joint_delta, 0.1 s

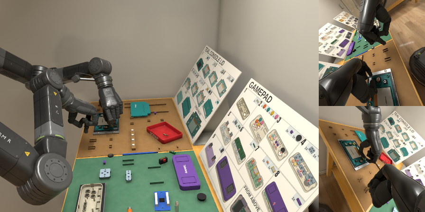R joints 40 15 -64 125 13 -105 59, 356 12 65, 0 0 -100, 98 22 0, 0, tips 21 44 80, 17 47 124, 6 43 74, -10 40 66, -22 38 60. L joints 43 31 -42 94 75 -79 -44, 450 98 32, 0 0 -100, -9 100 0, 4, tips 17 -33 106, 18 -60 108, 7 -43 74, -10 -41 66, -22 -39 60. Torso joints 333. Base. Camera 279 -889 538, 33 85 -41, 93 -36 -1

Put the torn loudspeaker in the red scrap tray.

Rt501501500i500500500m500500500r500500500l500500500 L484507499512495510499499t500500500i500500500m499500500r500500500l500500500 B500500500
